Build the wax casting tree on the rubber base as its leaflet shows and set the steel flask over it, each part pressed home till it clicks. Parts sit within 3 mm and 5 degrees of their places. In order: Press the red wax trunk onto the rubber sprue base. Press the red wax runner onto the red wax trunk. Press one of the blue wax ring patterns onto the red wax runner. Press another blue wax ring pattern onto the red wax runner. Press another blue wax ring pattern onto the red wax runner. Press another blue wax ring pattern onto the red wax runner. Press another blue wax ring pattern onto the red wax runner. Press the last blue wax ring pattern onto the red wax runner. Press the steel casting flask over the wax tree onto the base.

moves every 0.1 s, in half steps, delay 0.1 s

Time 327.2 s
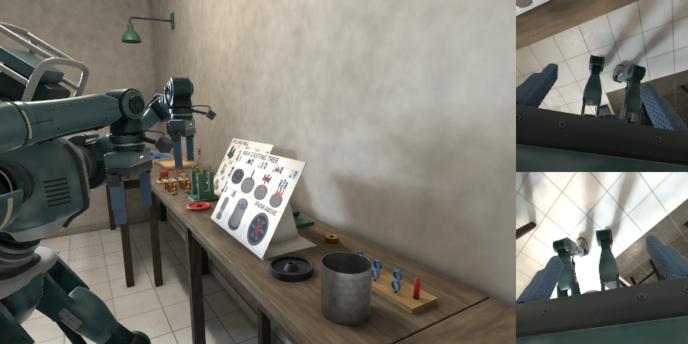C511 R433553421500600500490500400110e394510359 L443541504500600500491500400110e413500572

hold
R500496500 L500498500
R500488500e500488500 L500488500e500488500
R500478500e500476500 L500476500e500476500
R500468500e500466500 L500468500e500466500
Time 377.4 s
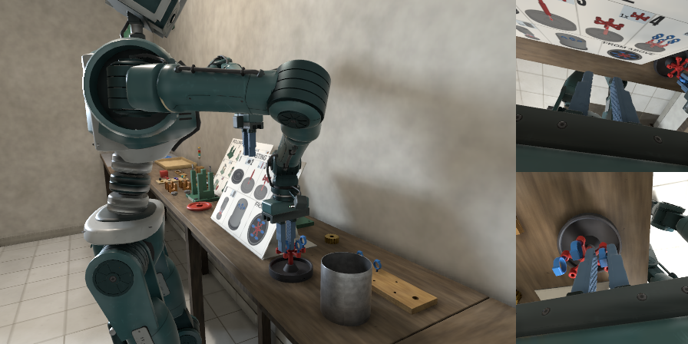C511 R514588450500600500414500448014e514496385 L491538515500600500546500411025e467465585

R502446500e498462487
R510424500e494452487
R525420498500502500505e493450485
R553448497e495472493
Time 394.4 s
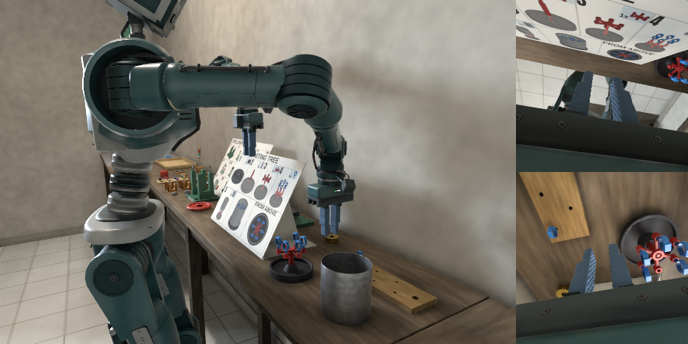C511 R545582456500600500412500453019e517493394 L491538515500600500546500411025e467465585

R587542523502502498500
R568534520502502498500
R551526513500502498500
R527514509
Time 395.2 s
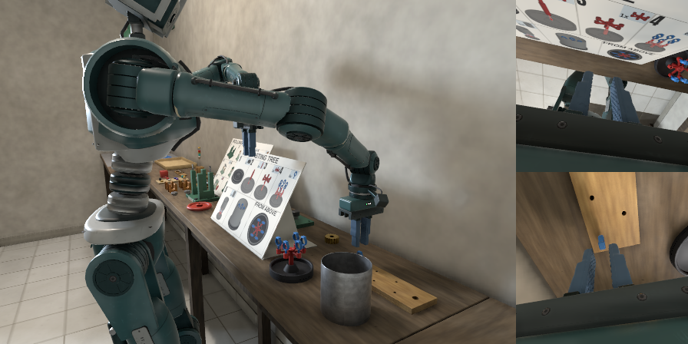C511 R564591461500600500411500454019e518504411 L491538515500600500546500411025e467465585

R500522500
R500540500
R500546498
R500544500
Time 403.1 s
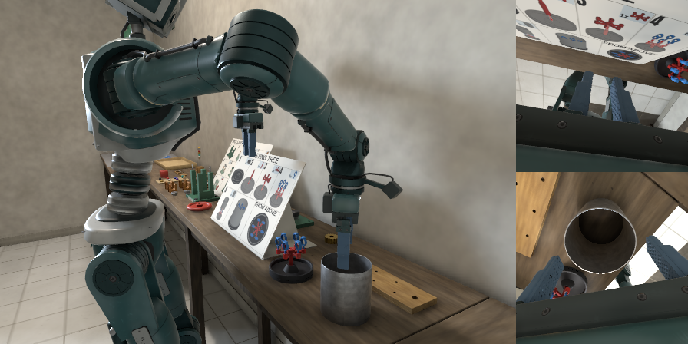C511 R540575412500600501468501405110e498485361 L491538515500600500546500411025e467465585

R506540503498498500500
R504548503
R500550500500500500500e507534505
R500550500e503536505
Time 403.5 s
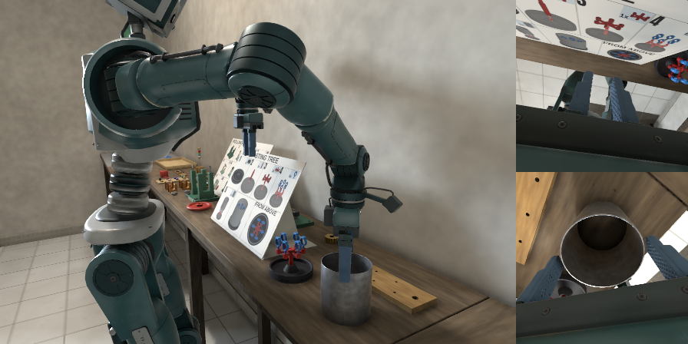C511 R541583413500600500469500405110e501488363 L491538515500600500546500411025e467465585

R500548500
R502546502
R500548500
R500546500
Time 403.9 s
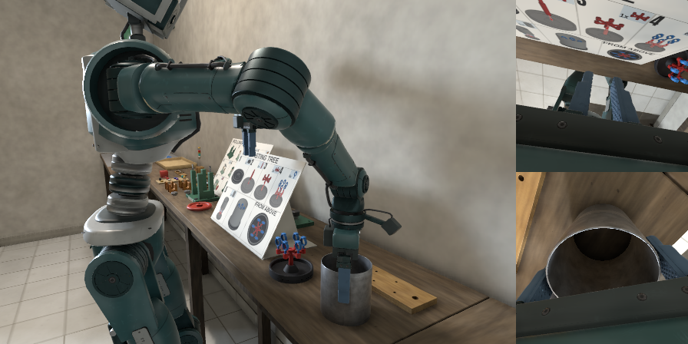C511 R541594413500600500469500405110e502495365 L491538515500600500546500411025e467466585

R500540500
R500524500
hold
hold
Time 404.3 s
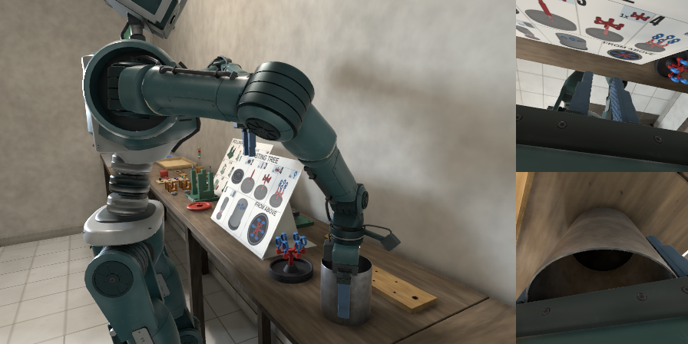C511 R541600413500600500469500405110e504499367 L491538515500600500546500411025e467466585

R498502500500500500460
R500502500500500500460
R498502500500500500460
R500502502500500500460
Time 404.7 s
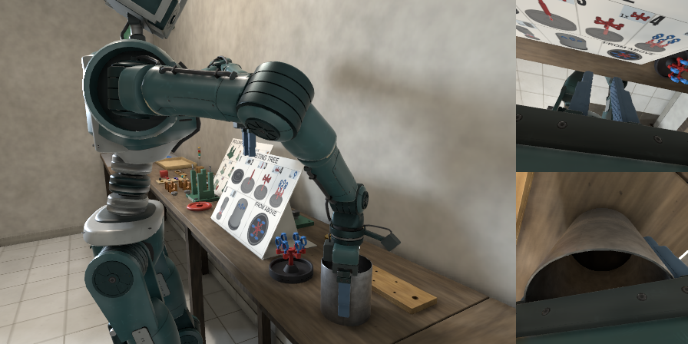C511 R541600412500600500469500405101e504499367 L491538515500600500546500411025e467466585

R500502502500500500490
R500502502500500500490
R500502500500500500490
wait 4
R498470502
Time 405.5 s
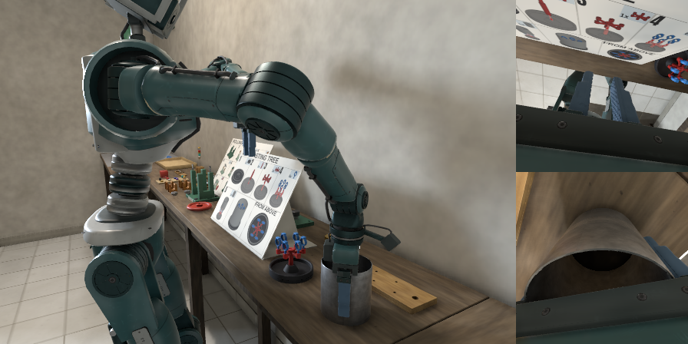C511 R541600413500600500469500405101e504499367 L491538515500600500546500411025e467466585

R495438503
R492408513
R479396525500498500500
R464402545500490500500e493454493
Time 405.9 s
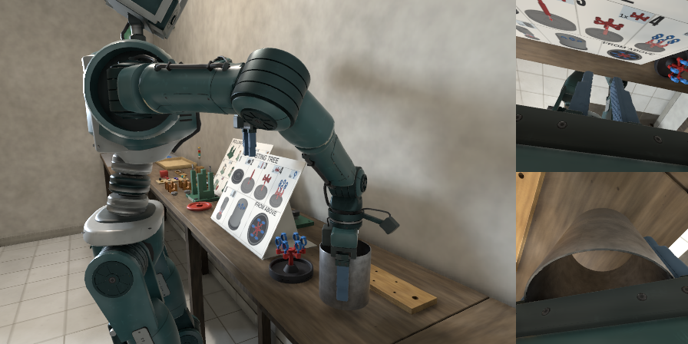C511 R540589414500600500469500405101e501494364 L491538515500600500546500411025e467466585

R447422560500482500500e505462509
R435448572500476502500
R429468581500474502500
R429478585500476500500
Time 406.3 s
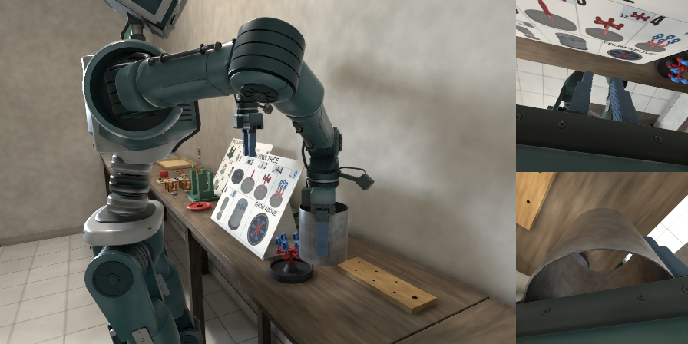C511 R529573426500600500480500402101e502486364 L491538515500600500546500411025e467466585

R425484584500478500500
R424484586500478500500
R427488581500478500500e539496570
R442500565502482500500e531498566
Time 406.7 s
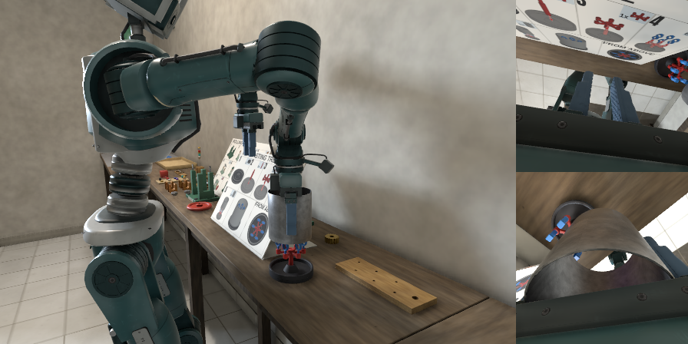C511 R514569444500600499497499400101e510485376 L491538515500600500546500411025e467466585

R460510546502486502500
R480510523
R495502507
hold
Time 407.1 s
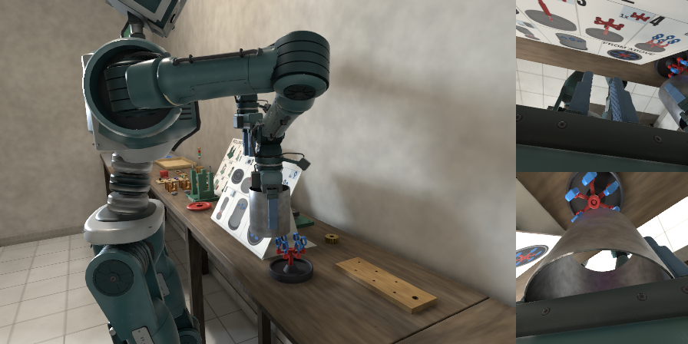C511 R504571455500600500508500400101e515486387 L491538515500600500546500411025e467465585

hold
R520500501
R540504503
R550506503
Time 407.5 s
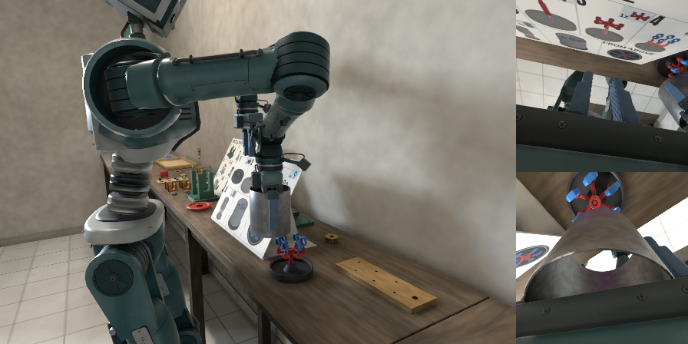C511 R506571455500600500508500400101e515486387 L491538515500600500546500411025e467465585

R548508504
R540518505
R526532502
R514548500
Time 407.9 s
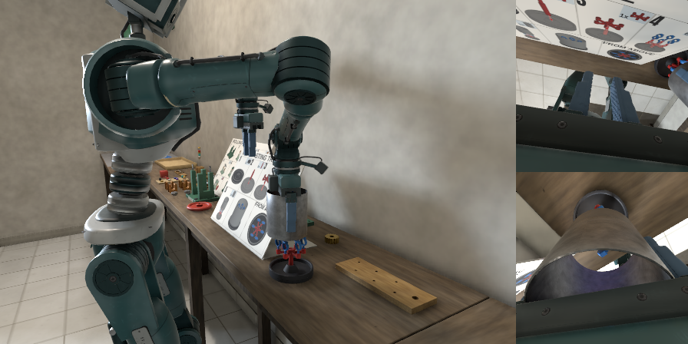C511 R516574456499600500508500400101e515488388 L491538515500600500546500411025e467465585

R504558501
R500560500
R500558500
R498554500
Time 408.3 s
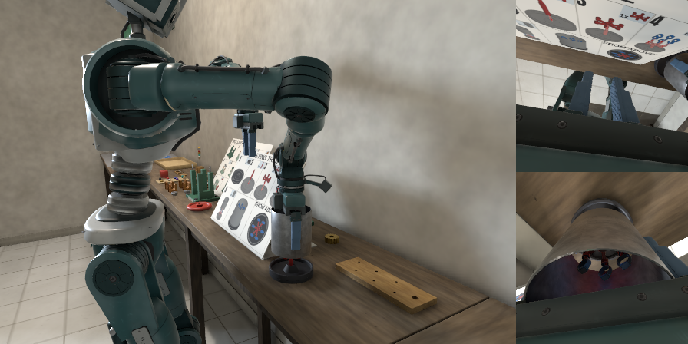C511 R518586456500600500508500400101e516495391 L491538515500600500546500411025e467465585

R498546500e502524514
R500534500e502514513
R500524500
R500522500
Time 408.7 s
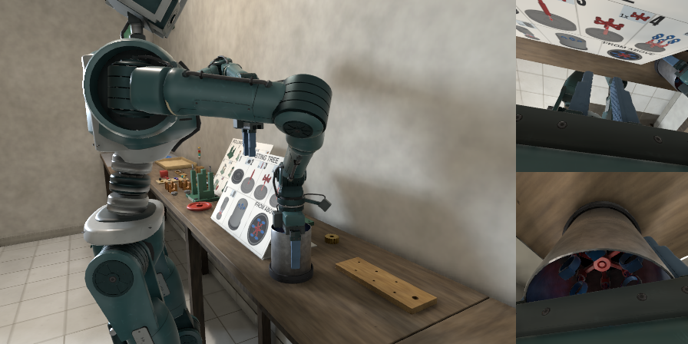C511 R518597455500600500508500400101e516501393 L491538515500600500546500411025e467466585

R500526500
R500536500500500500500
R500544500
R500546500
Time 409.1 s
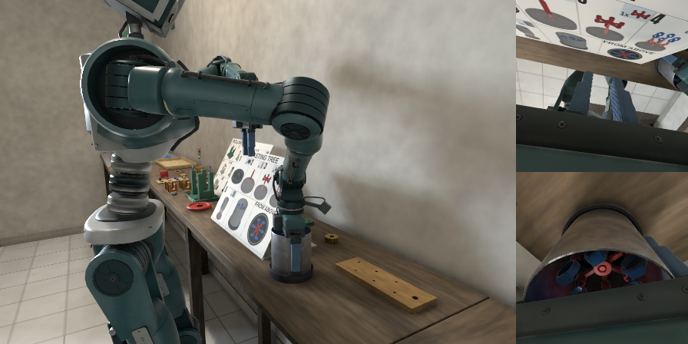C511 R518598456500600500508500400101e516502394 L491538515501600500546500411025e467465585

R500544500
R504500501
hold
hold
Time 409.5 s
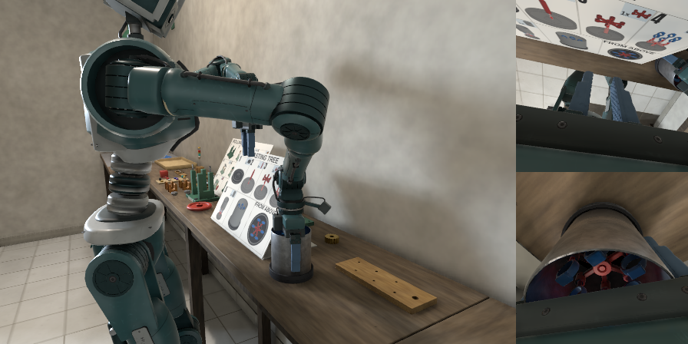C511 R518598455500600500508500400101e516502394 L491539515500600500546500411025e467466585

R500502502500500500500
L500500500
R500498502
R498492502
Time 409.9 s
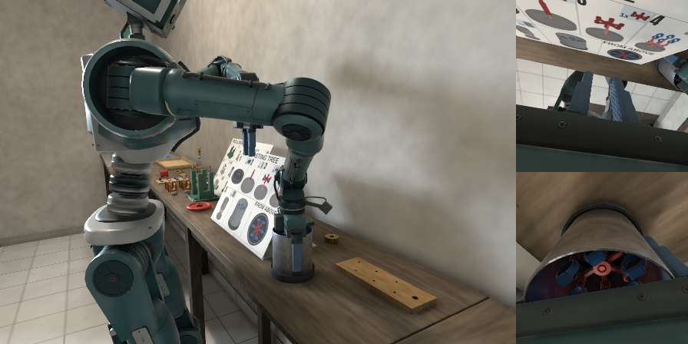C511 R518598456500600500508500400101e516502394 L491538515500600500546500411025e467466585

R498490502
R500490500
hold
hold
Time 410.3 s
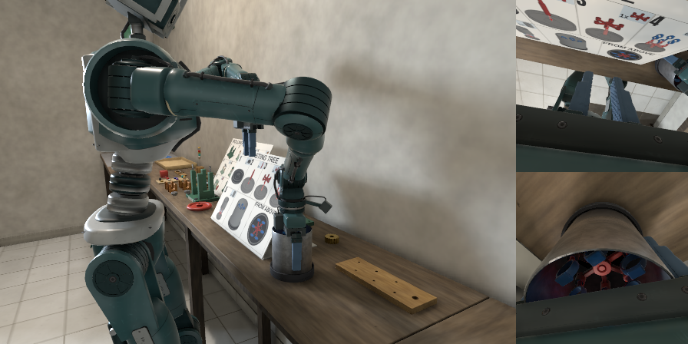C511 R518598456500600500508500400101e516502394 L491538515500600500546500411025e467466585

hold
R500500500
R500508500500500500510
R500508500
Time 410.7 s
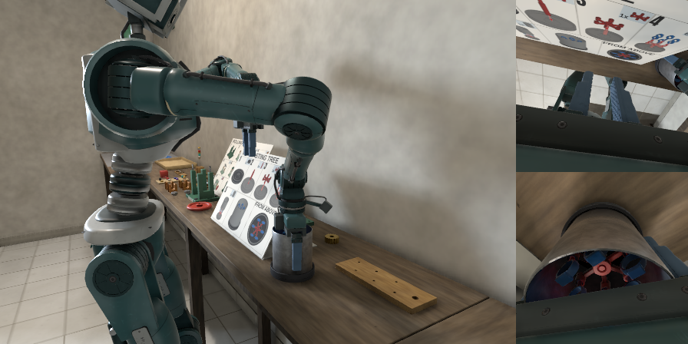C511 R518598456500600500508500400101e516502393 L491538515500600500546500411025e467465585

hold
hold
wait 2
R500476500
R500444500
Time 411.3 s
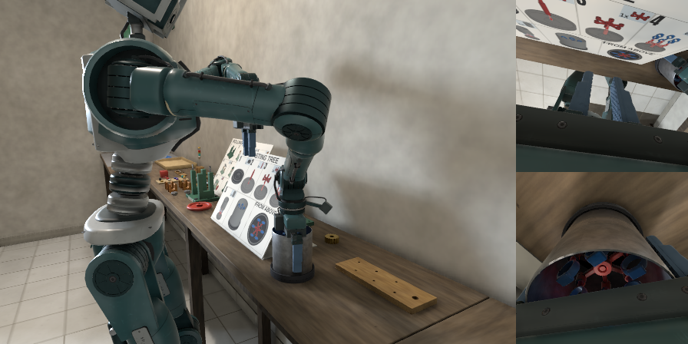C511 R518598456500600500508500400110e516502394 L491538515500600500546500411025e467466585

R500414500
R498400498
R500392498e494434479
R500396500e493436485
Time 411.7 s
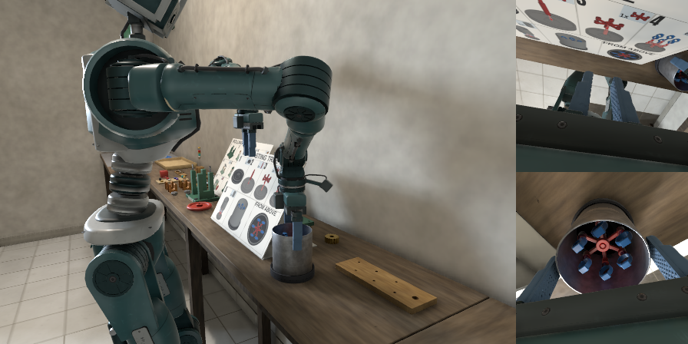C511 R519581456500600500508500400110e516493389 L491538515500600500546500411025e467466585

R500412500
R498432500
R500462500
hold
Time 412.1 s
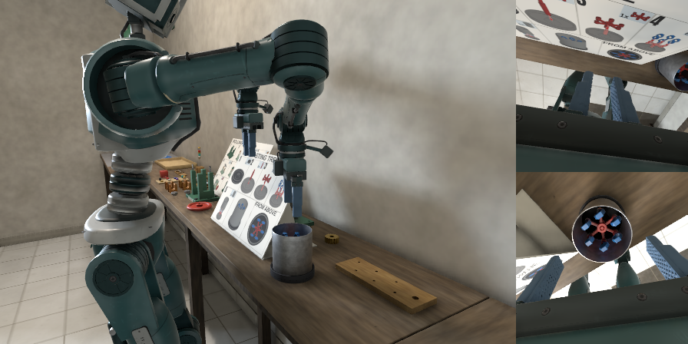C511 R518562456500600500508500400110e514481386 L491538515500600500546500411025e467465585

hold
hold
hold
hold
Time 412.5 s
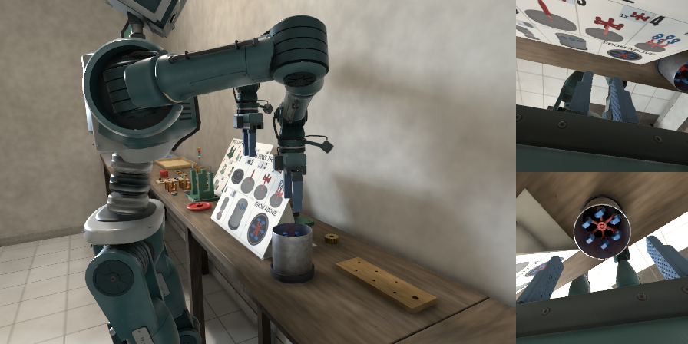C511 R519561456500600500508500400110e514481386 L491538515500600500546500411025e467465585

R500500500
hold
hold
hold
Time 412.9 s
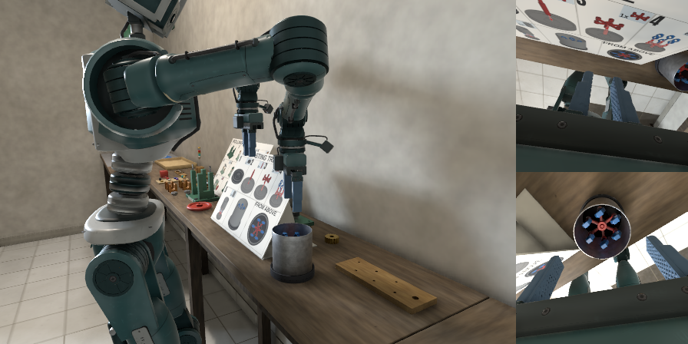C511 R518561456500600500508500400110e514481386 L491538515500600500546500411025e467465585

hold
hold
hold
hold
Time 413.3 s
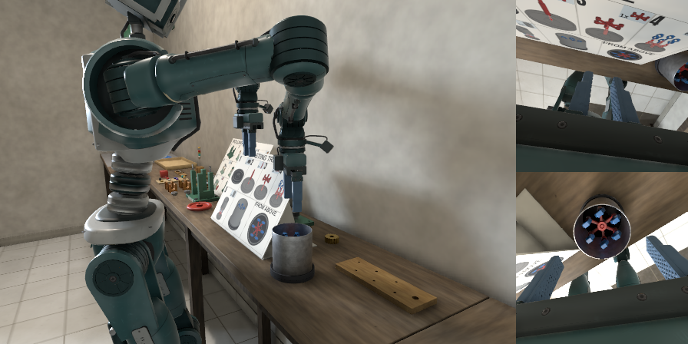C511 R518561456500600500508500400110e514481386 L491538515500600500546500411025e467465585

done
